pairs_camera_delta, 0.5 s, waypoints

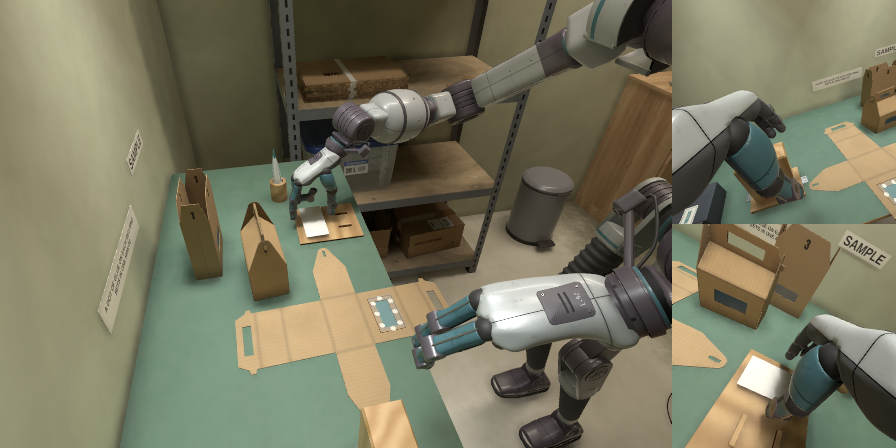R -61 -35 1089, 1 86 50, -97 12 -20, 53, tips 21 9 155, 21 111 156, 9 54 93. L 157 142 490, -27 55 79, 95 2 32, 90, tips 21 -3 153, 30 -113 155, 6 -113 154. Base. Camera 697, 0 -78 -62

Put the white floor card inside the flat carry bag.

R: position x=+0 y=+0 z=+0 grip=+31 thumb thumb_x=+1 thumb_y=-23 thumb_z=-3 index index_x=+1 index_y=+17 index_z=-3 middle middle_x=+0 middle_y=+0 middle_z=-1 | L: position x=+0 y=+0 z=+0 grip=-1 thumb thumb_x=+0 thumb_y=+0 thumb_z=+0 index index_x=+0 index_y=+0 index_z=+0 middle middle_x=+0 middle_y=+0 middle_z=+0 | base forward=+0 left=+0 turn_left=+0.0
